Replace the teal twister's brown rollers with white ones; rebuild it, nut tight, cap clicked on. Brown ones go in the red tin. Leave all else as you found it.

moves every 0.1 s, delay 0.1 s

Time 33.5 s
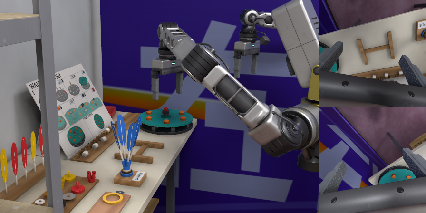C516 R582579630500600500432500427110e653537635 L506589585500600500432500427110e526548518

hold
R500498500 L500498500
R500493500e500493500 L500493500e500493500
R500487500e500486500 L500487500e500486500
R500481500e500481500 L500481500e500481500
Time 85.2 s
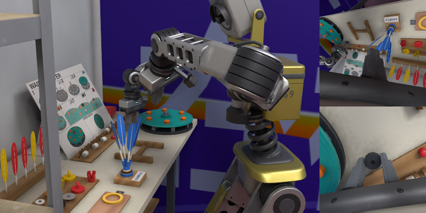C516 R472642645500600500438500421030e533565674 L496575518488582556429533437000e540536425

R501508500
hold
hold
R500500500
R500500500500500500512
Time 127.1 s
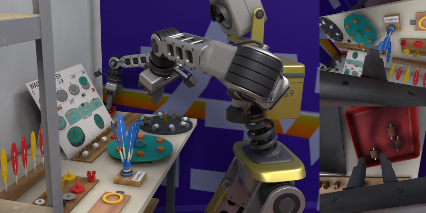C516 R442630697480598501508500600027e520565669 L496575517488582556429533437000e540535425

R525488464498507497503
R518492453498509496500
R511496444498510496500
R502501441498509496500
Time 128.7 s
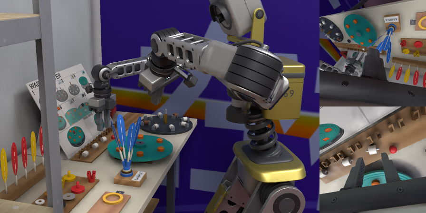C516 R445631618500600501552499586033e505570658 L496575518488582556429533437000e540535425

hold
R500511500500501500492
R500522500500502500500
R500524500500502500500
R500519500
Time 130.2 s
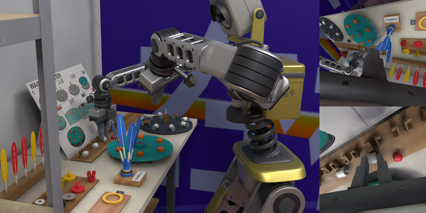C516 R445641618500600500554499584017e505574657 L496575517488582556429533437000e540535425

R501478502500499500500
R506476510500493500500
R513480520499485500500
R522488534499476500500
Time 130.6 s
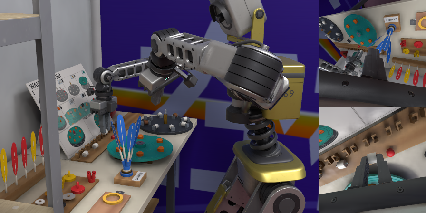C516 R448632623500600500544500590017e509570661 L496575517488582556429533437000e540535425

R528496545500468500500
R532500550500464500500
R532500551500464499500
R532500551500464499500
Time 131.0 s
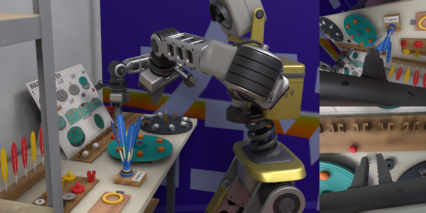C516 R462631643500600500494500600017e527564672 L496575518488582556429533437000e540535425

R532500551500463500500
R532500551500463500500
R532500550500463500500e539487508
R532500550500463500500e536490505
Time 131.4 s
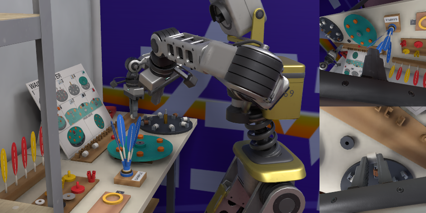C516 R476631666500600500443500582017e545558677 L496575517488582556429533437000e540536425

R530499548500465500500
R524499539501472500500
R518500528501480499500
R509500514500489499500
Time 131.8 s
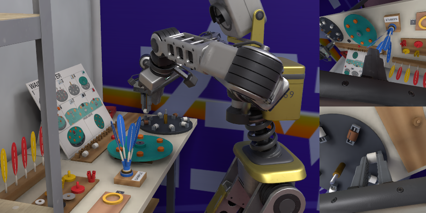C516 R487630683500600500414500551017e555554677 L496575517488582556429533437000e540536425

R502500504500496500500
hold
hold
R500510500
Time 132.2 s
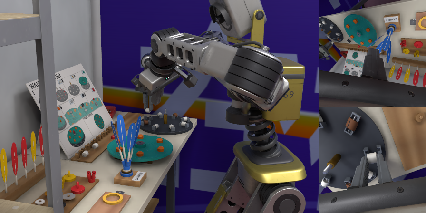C516 R487630684500600500412500548017e556554677 L496575517488582556429533437000e540536425

R500520500
R500520500
R500514500
R500507500
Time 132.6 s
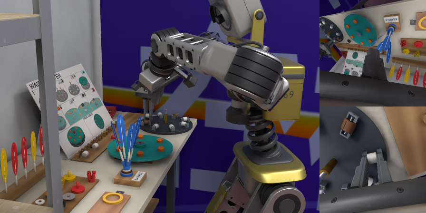C516 R487638684500600500412500548017e553555677 L496575518488582556429533437000e540536425

R500503500500500500510
R500501500500500500508
hold
hold
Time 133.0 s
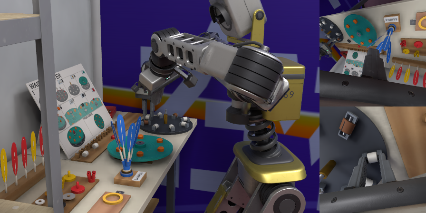C516 R487638684500600500413500548025e553555677 L496575517488582556429533437000e540536425

hold
hold
R500492500
R501482500
R507478502
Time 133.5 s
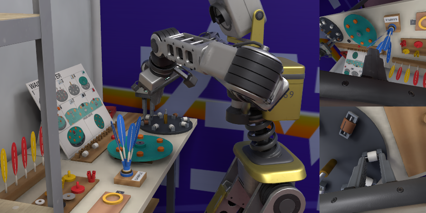C516 R487635684500600500412500548025e555554677 L496575518488582556429533437000e540536425

R517480505500500500505
R530489508e528492497
R541499512500500500506
R547505514
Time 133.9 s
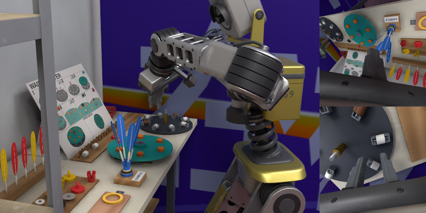C516 R500630687500600500412500548032e566550675 L496575518488582556429533437000e540535425

R548505513
R539504510
R527503507
R514501504e510500496
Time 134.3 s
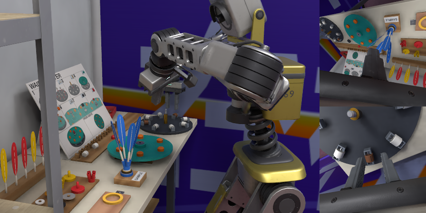C516 R515631691500600500412500548032e577546672 L496575517488582556429533437000e540536425

R504500502
hold
hold
R499511500500500500497
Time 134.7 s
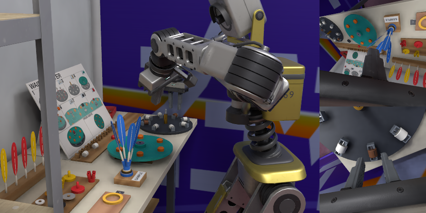C516 R518632692500600500412500548032e579546671 L496575517488582556429533437000e540536425

R499522500
R500524500
R500519500
R500511500
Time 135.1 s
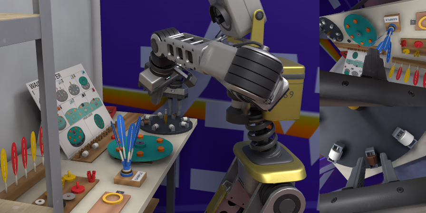C516 R517641692500600500412500548029e575547673 L496575518488582556429533437000e540536425

hold
hold
R500500500500500500471
hold
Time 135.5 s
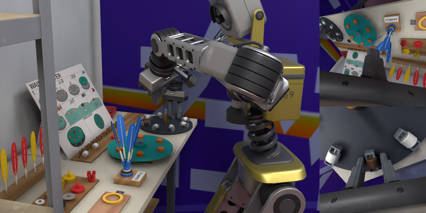C516 R517642692500600500412500548025e575548673 L496575517488582556429533437000e540536425

hold
hold
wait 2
R500488500
R498478500500501501500
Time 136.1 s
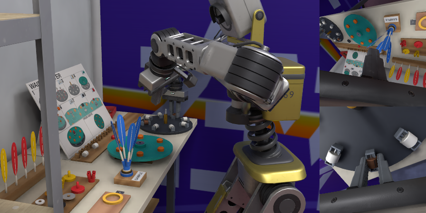C516 R517640692500600500412500548018e576547672 L496575518488582556429533437000e540536425

R490475501500504502500e506500498
R478478502500507504500
R460488504499513507500
R446497505499518510500
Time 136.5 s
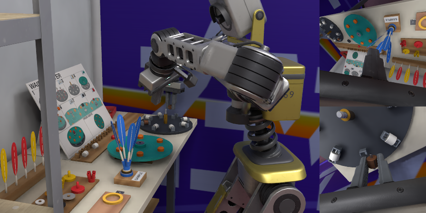C516 R508631693493600500419495558018e574548673 L496575517488582556429533437000e540536425

R438501506498521512500
R436501507498522513500
R436501507497521513500
R435501507496521513500
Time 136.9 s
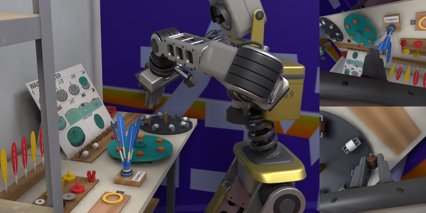C516 R480631696476597501443485581018e559554677 L496575517488582556429533437000e540536425

R435501507495521514500
R435501507494521514500
R436501507493520514500
R436501507492520513500
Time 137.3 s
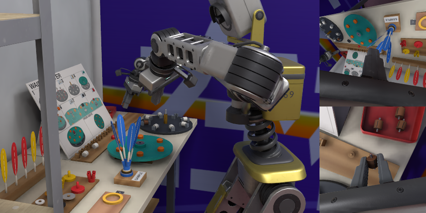C516 R452632699457590502474486596018e540560676 L496575517488582556429533437000e540536425

R437500507491519513500
R439500507491518513500e452514482
R451501506492515511500
R464499505495510508500
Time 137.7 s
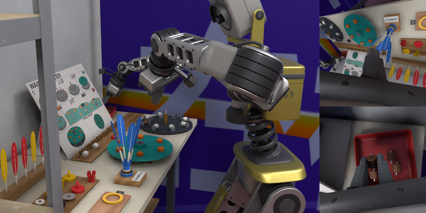C516 R426632702443582503502497600018e520567669 L496575517488582556429533437000e540536425

R483501503497505504500
R495500501
hold
hold
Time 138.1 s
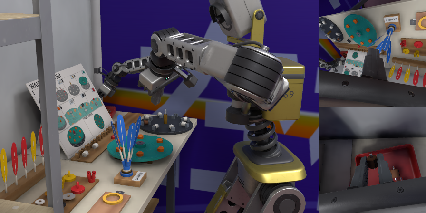C516 R422632702440580504506500600018e515569666 L496575518488582556429533437000e540536425

R499508501501500501500
R499516502501500503500
R499521501500500503500
R500521501
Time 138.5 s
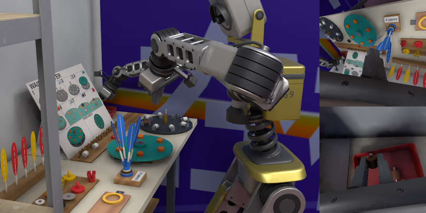C516 R421638703437578504506500600018e515573665 L496575518488582556429533437000e540536425

R500517500
R500510501
R500505500
R500501500500500500510
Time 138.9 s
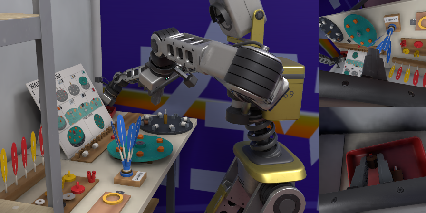C516 R421643703437578504506500600018e512576663 L496575517488582556429533437000e540536425

R500500500500500500509
hold
hold
hold
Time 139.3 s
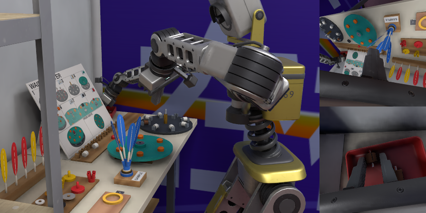C516 R421643703437578504506500600027e512576663 L496575517488582556429533437000e540536425

hold
hold
R499488500
R500477500
R504471499
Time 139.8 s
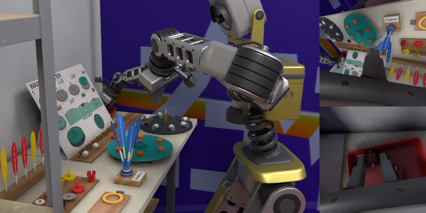C516 R421639703437578504506500600027e514573665 L496575518488582556429533437000e540536425

R509472497500500499500
R523480492499501497500
R537490485498502495500
R544495480498502495500
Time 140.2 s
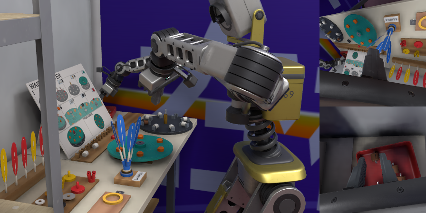C516 R428629700440580504508500600027e528564673 L496575517488582556429533437000e540536425

R546496470497503493500
R544496459496504490503
R533497449496505489500
R520499442496505488500
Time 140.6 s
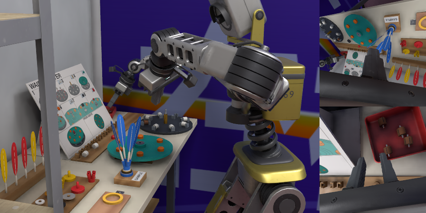C516 R447627685450586504513503599030e544559677 L496575518488582556429533437000e540536425

R506502439496505488500
R496504438497505488500
R489504438497505489500
R485504439497505490500
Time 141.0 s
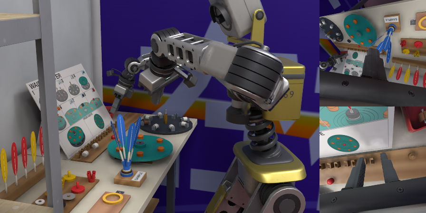C516 R449628659465594503522505597030e534562675 L496575518488582556429533437000e540536425

R484504440497505490500e451507482
R484504441498505490503e450504477
R486503440498505490500
R490504439498505489500
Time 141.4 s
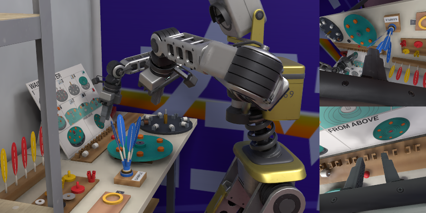C516 R442630633480598502530505595033e512564665 L496575518488582556429533437000e540536425

R493502439499505489500
R497501442499505490500
R501500453499505492500
R502500468499503494500
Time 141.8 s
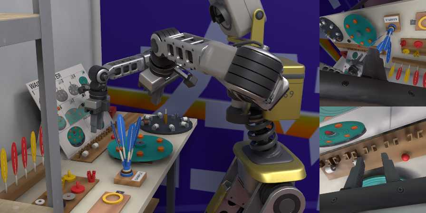C516 R439631610494600501537501593033e499567653 L496575517488582556429533437000e540536425

R501500484
R501500495500500499500
hold
hold
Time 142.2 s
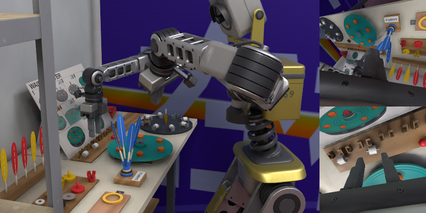C516 R440631601500600500540500592033e494568648 L496575518488582556429533437000e540536425

hold
R499502500500500500492
R499512500500501500500
R500522501500502500500
R500524500
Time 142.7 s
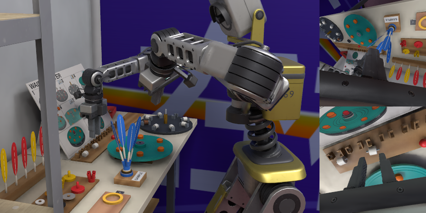C516 R440634601500600501541499591025e494570647 L496575517488582556429533437000e540536425

R500519500
R500510500
R500503500
hold
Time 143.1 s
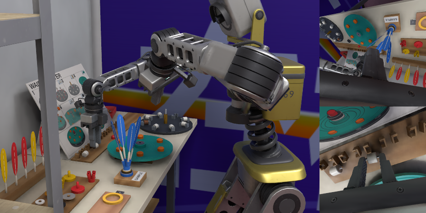C516 R440641601500600500541500591025e494572646 L496575517488582556429533437000e540536425

R500500500500500500475
hold
hold
hold
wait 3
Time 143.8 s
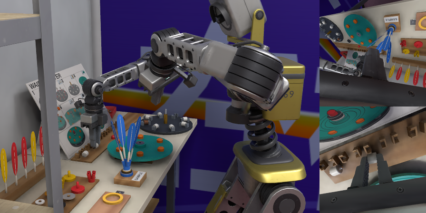C516 R440641601500600500541500591017e494572646 L496575517488582556429533437000e540536425

hold
R500489500e500493502
R502478502e501487505
R507469508
R514465517
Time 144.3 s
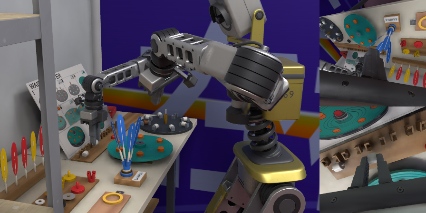C516 R440634602500600501541500591017e495567649 L496575517488582556429533437000e540536425

R522465527500501500500
R530468535
R534471539499501499500
R535474541499501499500
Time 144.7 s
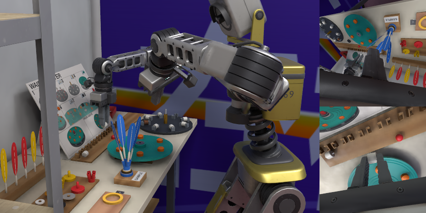C516 R451620614499600500542500591017e509562663 L496575517488582556429533437000e540536425

R535477543500501499500
R536481543
R537486544500501500500
R538490545500502500500
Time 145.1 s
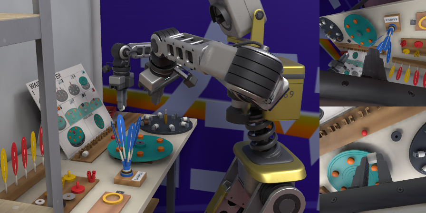C516 R467610633500600500544500590017e530559674 L496575517488582556429533437000e540536425

R538494545
R538499545501501499500
R538505545e553499504
R538509545500501499500e552501499
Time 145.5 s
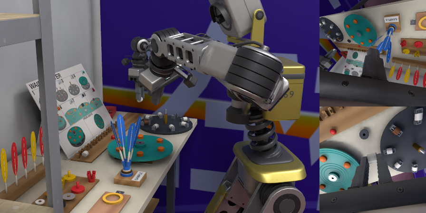C516 R484608653500600500546500589017e555558677 L496575517488582556429533437000e540536425

R537513544e549502496
R536517543500501500500
R535522542
R535525541501501500500
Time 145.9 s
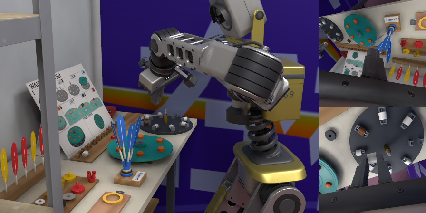C516 R500615672500600499547501588017e574557674 L496575517488582556429533437000e540536425

R533527539501502500500
R531528537e521501492
R525524530e513505495
R517517521
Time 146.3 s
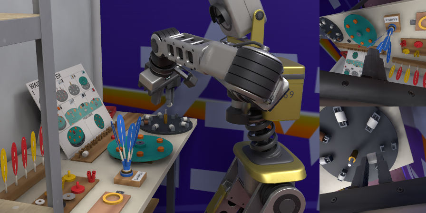C516 R515627688500600500548500588017e583558670 L496575517488582556429533437000e540536425

R508509510
hold
R500500500
hold
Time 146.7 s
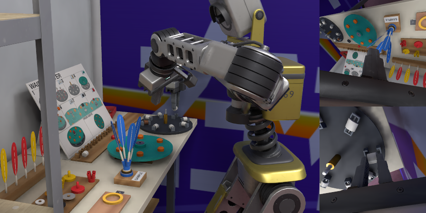C516 R518630692500600500548500588017e584558670 L496575517488582556429533437000e540536425

R500501500
R500510500
R500519500
R500519500
R500514500
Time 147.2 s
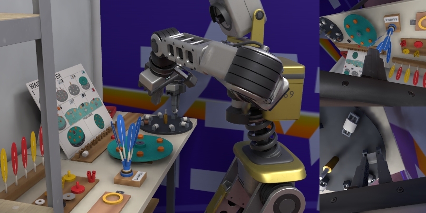C516 R518636692500600500548500588017e583558671 L496575517488582556429533437000e540536425

R500507500
R500502500500500500510
R500501500500501500508
hold
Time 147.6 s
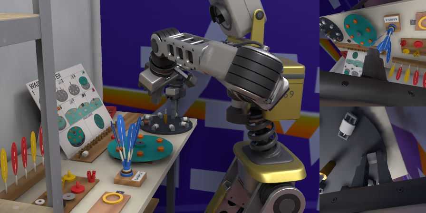C516 R518638692500600501548500588027e582558671 L496575517488582556429533437000e540536425

R500501499500500500500
hold
hold
R499491499
R498480498500499500500e504500498
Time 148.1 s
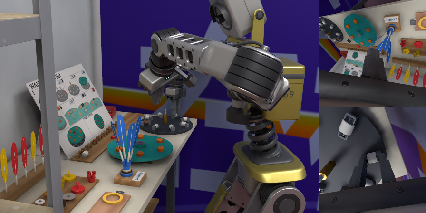C516 R518637692500600500549500587025e582558671 L496575518488582556429533437000e540536425

R494473495500496500500e504500499
R488471491500491500503
R476475481500483500500
R466482473500477499503
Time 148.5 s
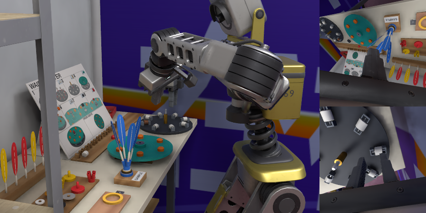C516 R512625687500600500535500594028e581557671 L496575518488582556429533437000e540535425

R460492468500473499500e468502511
R458501467499471500500e462505511
R459511468499472500500
R463519471500475500503
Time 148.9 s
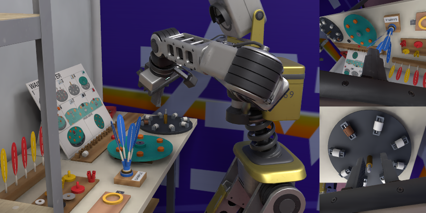C516 R494625673500600500494500600031e565558676 L496575517488582556429533437000e540536425

R472520477500481500500
R481515485500487501500
R491508493500493501500
R498502498
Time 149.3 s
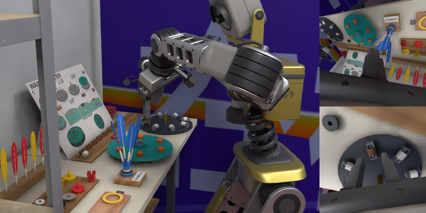C516 R485632666500600500472500596034e554559677 L496575517488582556429533437000e540536425

hold
hold
hold
R500512500500500500496
R500522500
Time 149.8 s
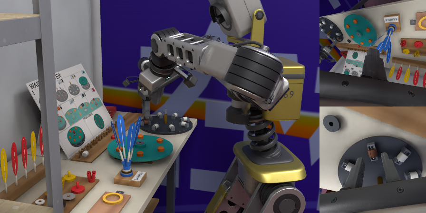C516 R485633666500600500472500596030e553559677 L496575517488582556429533437000e540536425

R500524500
R500519500
R500510500
R500503500
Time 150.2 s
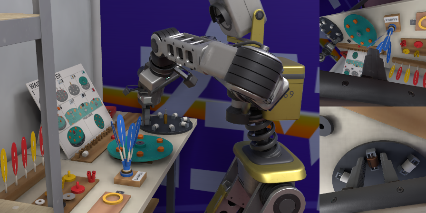C516 R485641666500600500472500596030e551559677 L496575517488582556429533437000e540536425

hold
R500500500500500500470
hold
hold
hold
